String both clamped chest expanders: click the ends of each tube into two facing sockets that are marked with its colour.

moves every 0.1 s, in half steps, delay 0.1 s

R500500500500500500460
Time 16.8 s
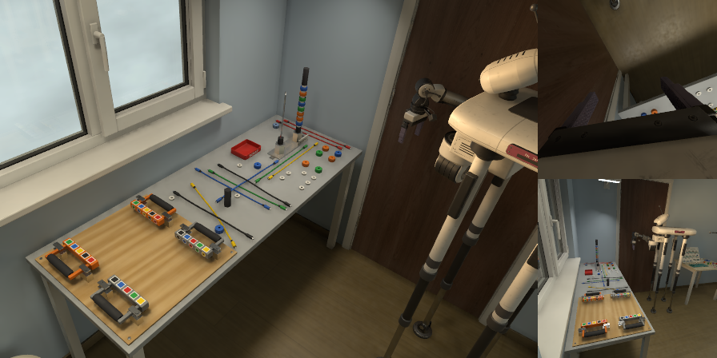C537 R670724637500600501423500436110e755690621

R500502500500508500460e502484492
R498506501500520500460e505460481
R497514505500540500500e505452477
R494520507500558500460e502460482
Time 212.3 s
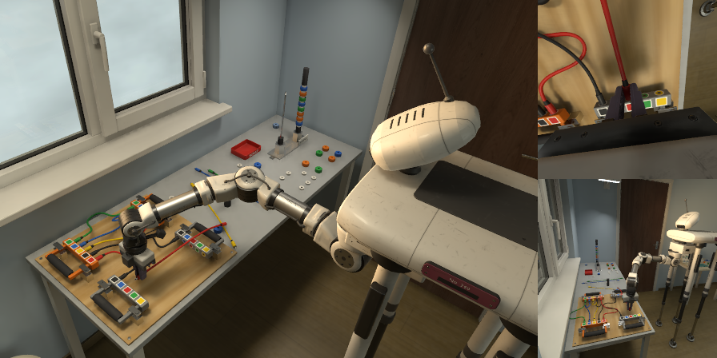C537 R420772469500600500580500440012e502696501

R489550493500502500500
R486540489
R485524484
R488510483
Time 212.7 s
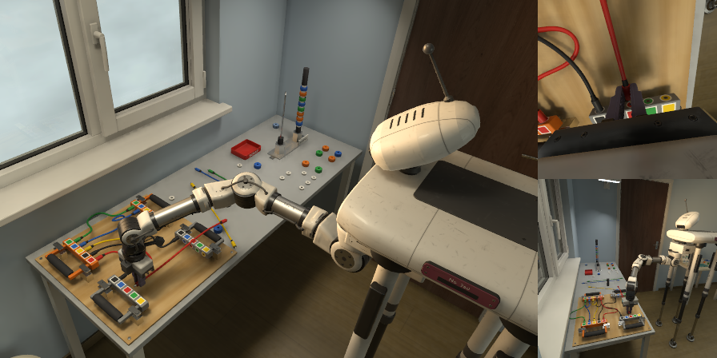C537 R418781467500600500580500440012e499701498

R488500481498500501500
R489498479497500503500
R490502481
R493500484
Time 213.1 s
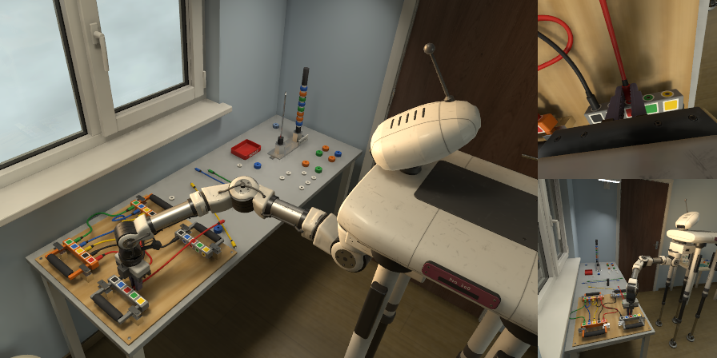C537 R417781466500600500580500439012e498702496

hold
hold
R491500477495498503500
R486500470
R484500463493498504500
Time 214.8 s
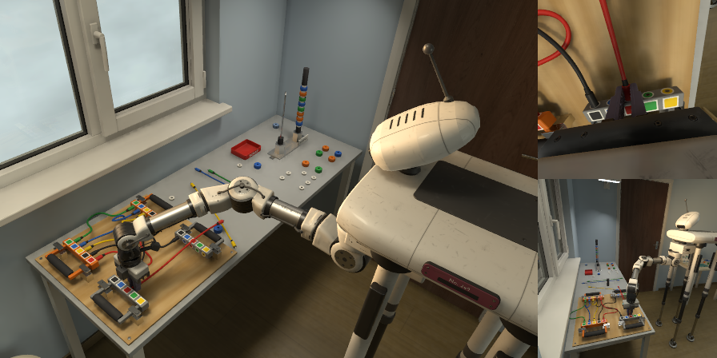C537 R416781465499600500580500439012e498702496

hold
R500500500
R500500500500500500510
R500500500500500500509
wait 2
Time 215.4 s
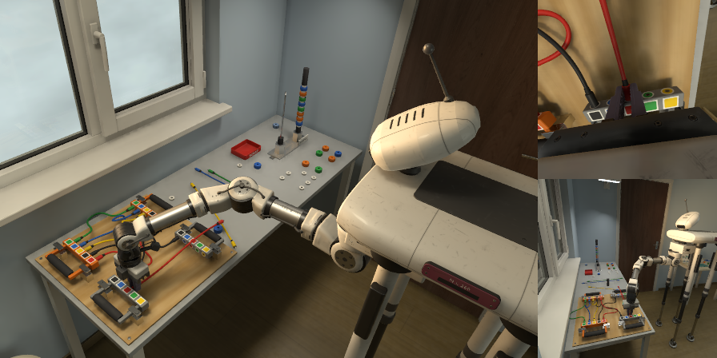C537 R416781465499600500580501439013e498702495

hold
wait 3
R503476505
R508450510500500498513
R523422524498500500500
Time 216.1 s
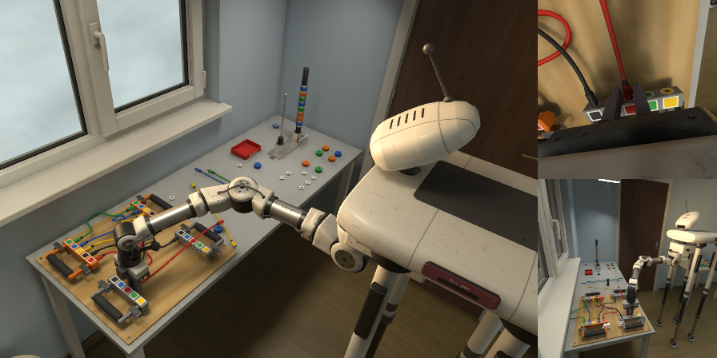C537 R416778465499600500580501439021e499699497

R542414539496500501500
R567424565495500503500
R584446579495500505500
R596470588493500504500
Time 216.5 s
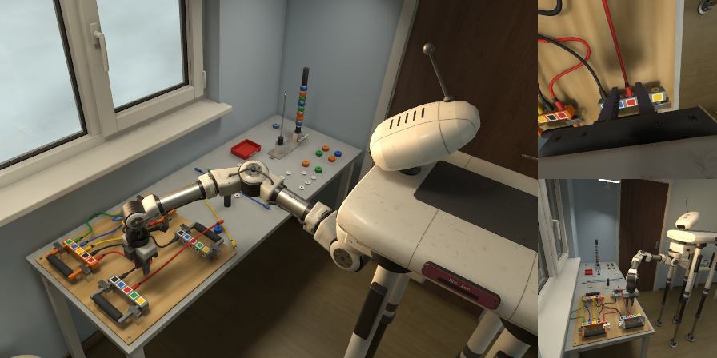C537 R426763475498600498580500440034e512688512

R600482591493500503500
R601492593493500503500
R602500592493500503500
R600506591493500504500
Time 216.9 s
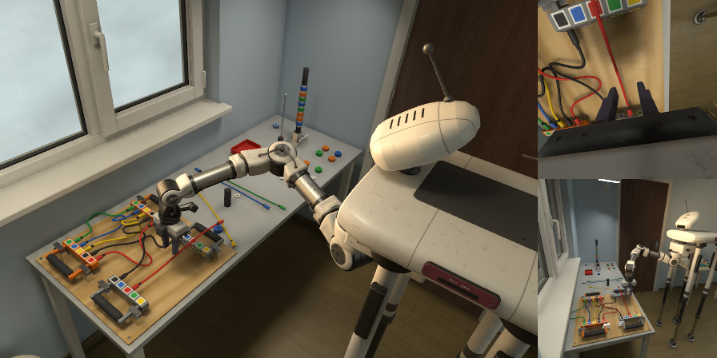C537 R443759490495600494580501440034e529684525

R600512591493500504500e621508553
R599518593493500504500e623518545
R600522591493500503500
R596524588493500503500
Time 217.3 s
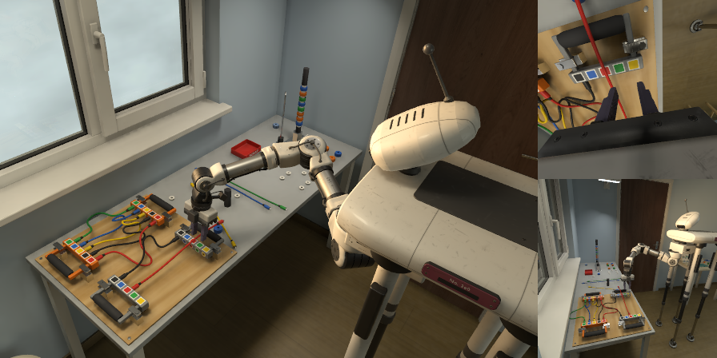C537 R466762511491599489580501440034e560686537

R592526583493500503500
R575522567495500503500
R553514547495500503500
R528508523
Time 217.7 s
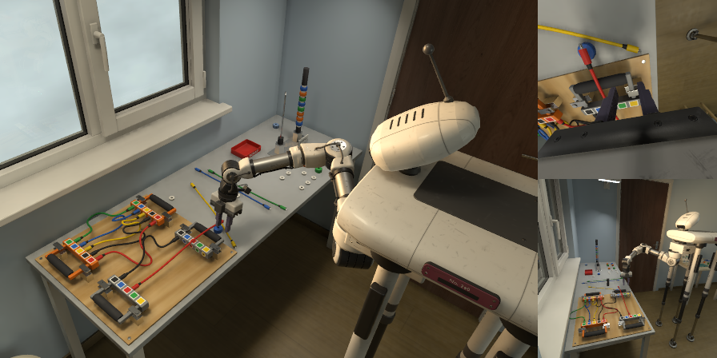C537 R481766525489598485580500440034e576689539

hold
hold
hold
hold
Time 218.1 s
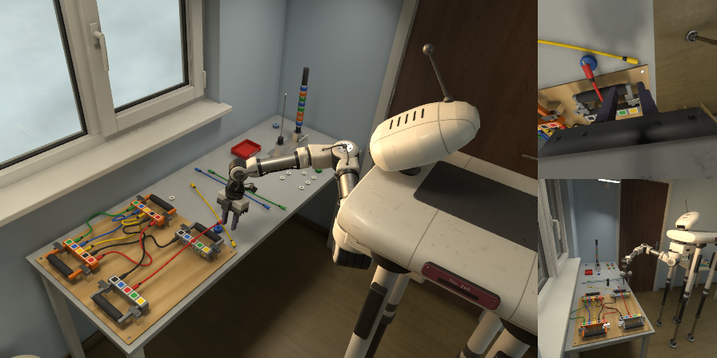C537 R485767528488598484580500440034e580690540

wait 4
R492504517
R482512533
R471520555
R462528567
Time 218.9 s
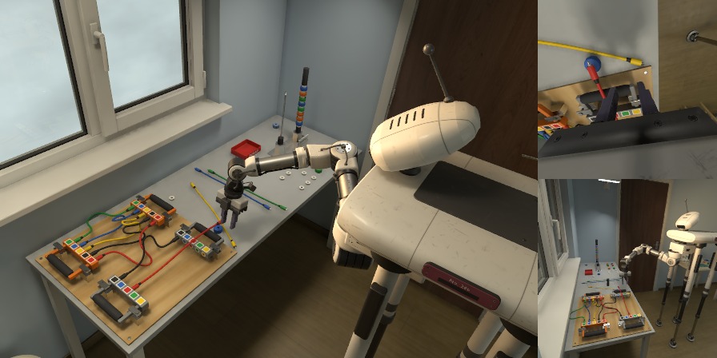C537 R483768532488598484580500440034e576692540

R462538565
R468546548502502500500
R480546524
R488540506
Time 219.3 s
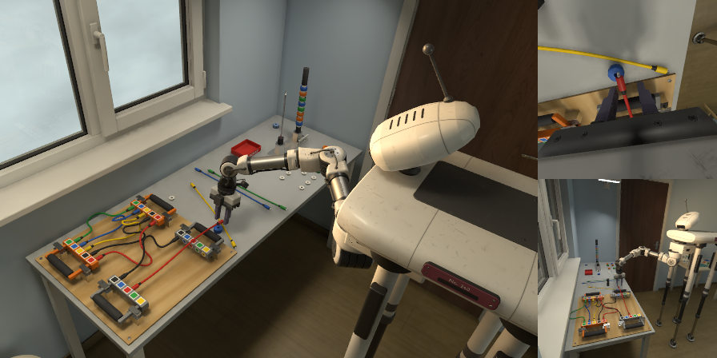C537 R476775543488598484579500439034e570697541

R496524499
R499510498500500500500
hold
hold
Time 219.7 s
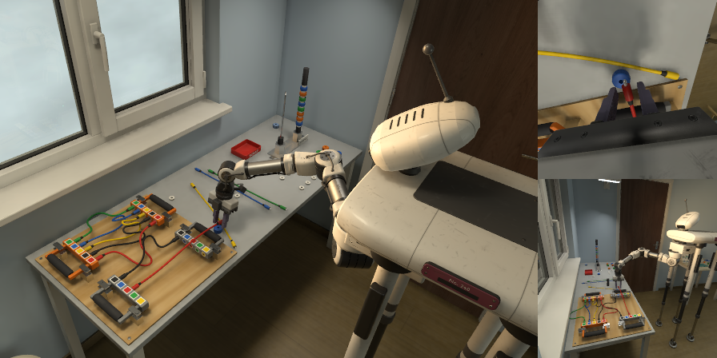C537 R475780544488598485579500439034e568700541

R500500500
hold
hold
hold
hold
R500500500500500500466
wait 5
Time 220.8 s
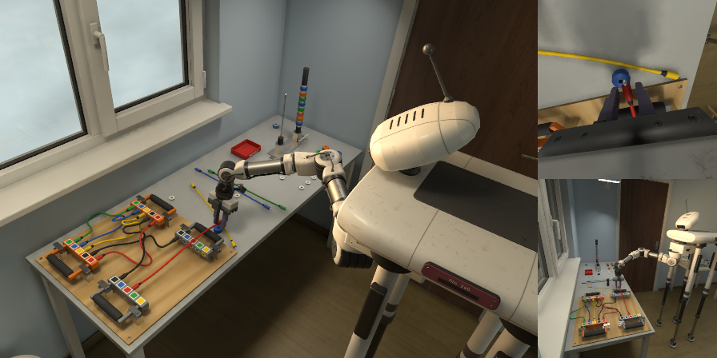C537 R475780543488598484579500439021e568700541

hold
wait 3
R495488495505500495500
R489474487512498491500
R478456472520496486500
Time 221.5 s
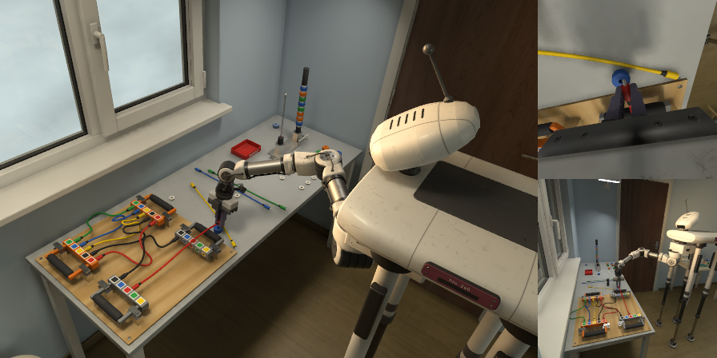C537 R475780543489598485579500439012e567700541

R469448458522496485500
R453460438515498487500e433462480
R442480425508500494500e428490481
R435496417e431500480
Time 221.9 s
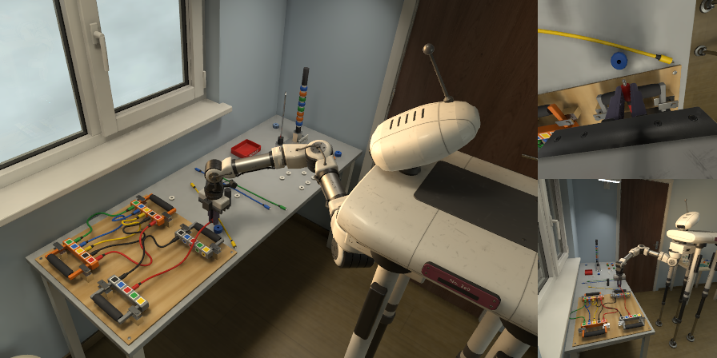C537 R467771533499600499580500441012e553690537

R434500415e429504477
R436500413
R436504415
R444520425
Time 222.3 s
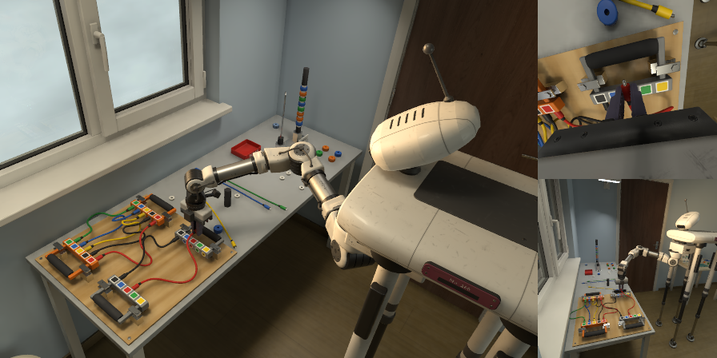C537 R454771516500600499580500441012e538691531

R452540440
R473552465
R489548487
R500530498
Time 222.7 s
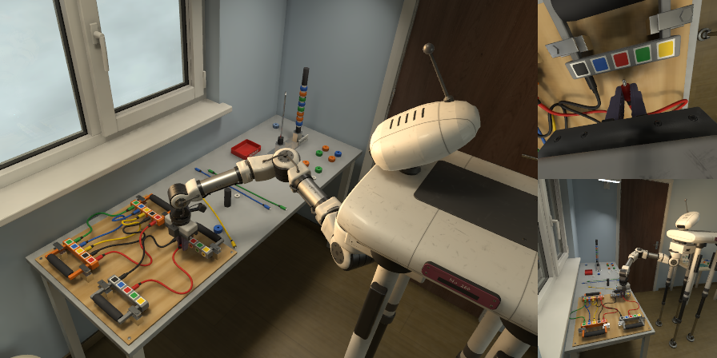C537 R446779506500600499580500441012e530696528

hold
hold
hold
hold
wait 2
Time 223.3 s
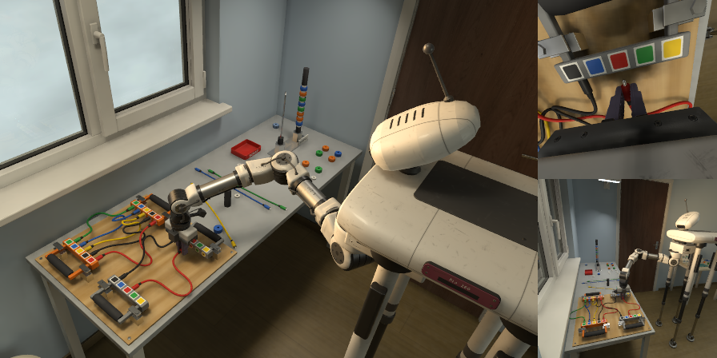C537 R446781506500600499580500441012e530697528

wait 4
R506506508
R513510515502502500500
R516510520
R514504518
R515500522500500498500
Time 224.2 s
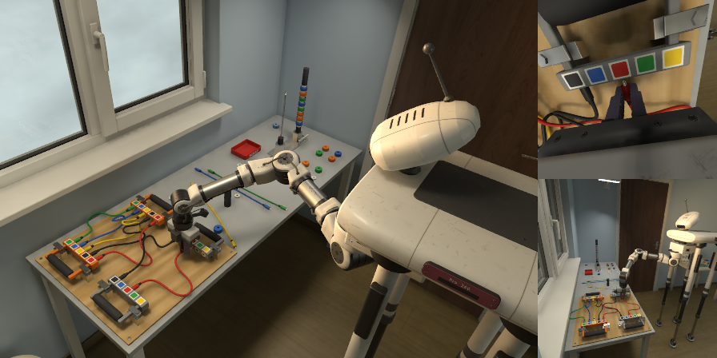C537 R449783509499600500580500440012e533697529

R517500531503500497500
R520500538505502495500
R523502542508502494500
R523502542
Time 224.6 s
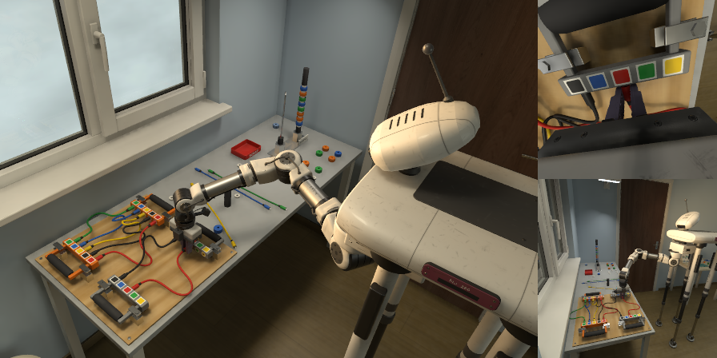C537 R449783509499600499581500441012e534697530

R520500538
R511500525507502497500
R505500514504504499500
R499498504502502499500
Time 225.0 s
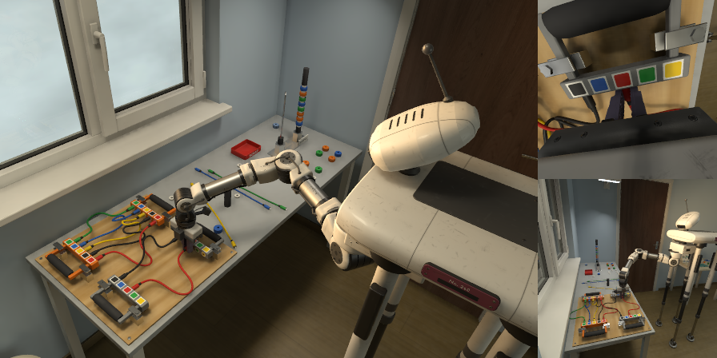C537 R450783510500600499581500441012e534697530

R495498497500502498500
R495498497
R497498497
R496498499501500502500
